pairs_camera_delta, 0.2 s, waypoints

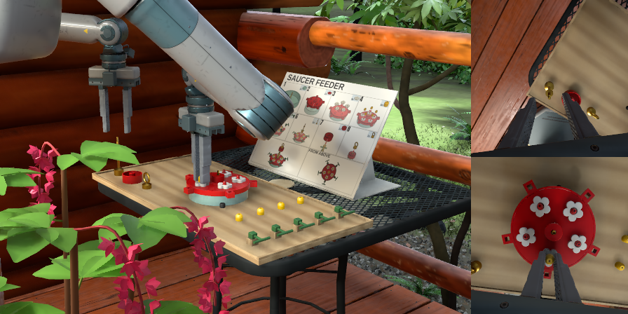R -83 48 1644, 0 96 27, 61 21 -76, 16. L -324 -80 1827, 0 96 27, 98 5 -19, 49. Camera 1292, 0 -96 -27

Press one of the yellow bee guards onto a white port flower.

R: position x=+1 y=+0 z=+0 rotation rx=+0.0 ry=-0.3 rz=+0.0 grip=-16 | L: position x=+0 y=+0 z=+0
